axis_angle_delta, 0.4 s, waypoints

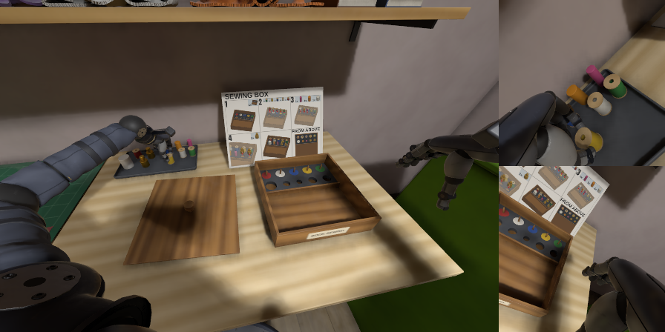R 494 -225 1036, 0 0 -100, 94 34 0, 96, tips 15 -12 123, 21 106 124, 4 106 125, -13 107 122, -28 104 102. L 565 551 840, 0 0 -100, -94 -34 0, 12, tips 15 -28 124, 15 -66 125, 6 -44 67, -10 -40 59, -21 -40 54. Base. Head 20 42. Camera 129 29 1310, 70 25 -67, 34 -94 0

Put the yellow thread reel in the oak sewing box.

right position: 0.0 0.0 0.0
left position: -0.1 -0.3 4.2; gripper: 0.0; thumb: 0.1 -1.1 -0.3; index: 0.2 1.0 -0.2; middle: 0.0 0.0 -0.3; ring: 0.0 -0.1 -0.2; little: 0.0 -0.1 -0.2
base: 0.0 0.0 0.0
head: 0.0 0.1
